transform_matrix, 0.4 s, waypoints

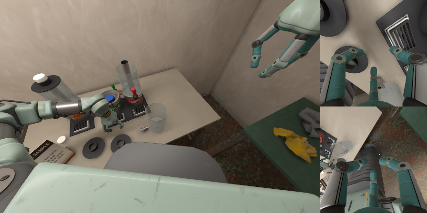R 383 -252 1353, 0 0 -100, -82 -58 0, 32, tips 0 -24 147, 21 12 146, -21 12 146. L 371 326 894, 0 0 -100, 90 44 0, 65, tips 0 51 147, 31 -18 147, -31 -18 147. Base. Camera 99 7 1527, 58 6 -81, 10 -100 0
right matrix: 0.579 -0.815 0.001 0.383 -0.815 -0.579 0.002 -0.252 -0.001 -0.002 -1.000 1.353; gripper: 0.032; thumb: 0.000 -0.024 0.147; index: 0.021 0.012 0.146; middle: -0.021 0.012 0.146
left matrix: -0.441 0.898 -0.001 0.371 0.898 0.441 0.005 0.326 0.004 0.002 -1.000 0.894; gripper: 0.065; thumb: 0.000 0.051 0.147; index: 0.031 -0.018 0.147; middle: -0.031 -0.018 0.147
base: 0.000 0.000 0.000

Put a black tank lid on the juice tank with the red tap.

right matrix: 0.579 -0.815 0.001 0.383 -0.815 -0.579 0.001 -0.252 0.000 -0.002 -1.000 1.353; index: 0.021 0.012 0.147; middle: -0.020 0.013 0.146
left matrix: 0.135 0.991 0.002 0.309 0.991 -0.135 0.003 0.403 0.003 0.002 -1.000 0.909; gripper: 0.075; thumb: 0.000 0.046 0.147; index: 0.040 -0.023 0.146; middle: -0.039 -0.023 0.146
base: 0.000 0.000 0.001
